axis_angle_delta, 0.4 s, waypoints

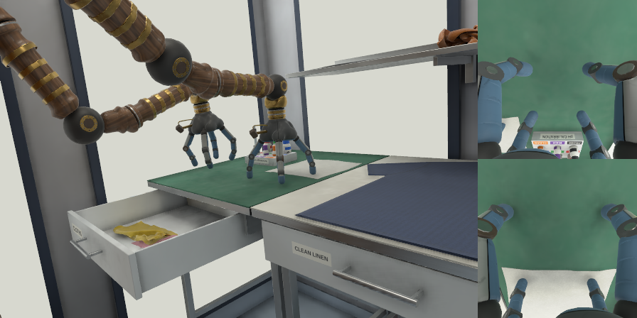R 827 -57 823, -2 0 -100, 71 71 -1, 190, tips 0 -105 179, 105 0 179, 0 105 179, -105 0 179. L 731 196 869, 11 0 -99, -70 71 -8, 119, tips 0 69 179, 69 0 179, 0 -69 179, -69 0 179. Base. Camera 1 -883 1083, 61 77 -17, 77 -63 -11

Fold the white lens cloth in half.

right position: 0.0 0.0 -0.4; rotation: -0.16 -0.99 0.01 1.0; gripper: 19.0; thumb: 0.0 0.1 0.0; index: 0.0 0.0 0.0; middle: 0.0 0.0 0.0; ring: 0.0 0.0 0.0
left position: 0.0 0.0 0.0; rotation: 0.77 -0.64 -0.02 0.3; gripper: 11.9; thumb: 0.0 0.0 0.0; index: 0.0 0.0 0.0; middle: 0.0 0.0 0.0; ring: 0.0 0.0 0.0
base: 0.0 0.0 0.0
